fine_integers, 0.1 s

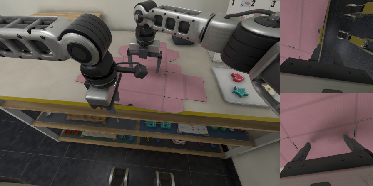R 536 24 35, 0 0 -100, -12 -99 0, 110. L 310 104 63, 9 -1 -100, -100 4 -9, 35. Base. Head 5 50. Camera 116 7 357, 64 6 -77, 9 -100 0
53590,2435,3548,31337,-1831,-29,10986,30960,10383,6286,-21338,22221,-1013,3521,0,0,0,877,8718

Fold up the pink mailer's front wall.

53589,2435,3248,31337,-1835,-21,10986,31032,10000,6179,-20982,22042,-1610,3921,16,0,0,903,8696
